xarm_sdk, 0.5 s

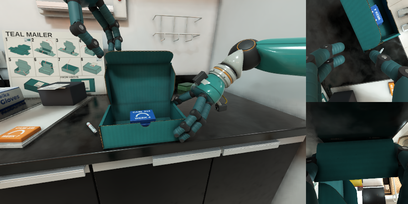R 486 -76 28, -9 73 -67, -99 -12 0, 111, tips 0 -67 147, 12 60 149, -12 64 148. L 525 87 204, 10 -32 -94, -90 38 -23, 40, tips 0 29 146, 12 -28 147, -12 -28 146. Base. Head -3 20. Camera 201 -5 182, 94 -5 -34, -6 -100 0
right.set_servo_cartesian([485.9, -76.0, 28.1, 179.8, 47.6, -83.4])
right.set_gripper_position(751)
right.move_thumb(0.0, -66.5, 147.0)
right.move_index(11.5, 60.2, 148.9)
right.move_middle(-11.5, 63.8, 148.3)
left.set_servo_cartesian([525.1, 87.0, 203.5, -166.5, -14.4, -116.1])
left.set_gripper_position(273)
left.move_thumb(0.0, 29.5, 145.5)
left.move_index(11.5, -28.1, 146.7)
left.move_middle(-11.5, -28.1, 146.5)
base.move(0.0, 0.0, 0.0)
head.move(-3.3, 20.1)

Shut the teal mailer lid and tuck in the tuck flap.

right.set_servo_cartesian([485.9, -76.3, 27.6, 179.9, 47.4, -83.3])
right.set_gripper_position(653)
right.move_thumb(0.0, -45.9, 151.1)
right.move_index(11.5, 33.7, 150.5)
right.move_middle(-11.5, 50.0, 151.4)
left.set_servo_cartesian([541.7, 29.2, 209.2, -172.8, -16.3, -108.4])
left.set_gripper_position(293)
left.move_thumb(0.0, 30.8, 145.6)
left.move_index(11.5, -29.4, 146.7)
left.move_middle(-11.5, -29.1, 146.6)
base.move(0.1, -0.1, 0.0)
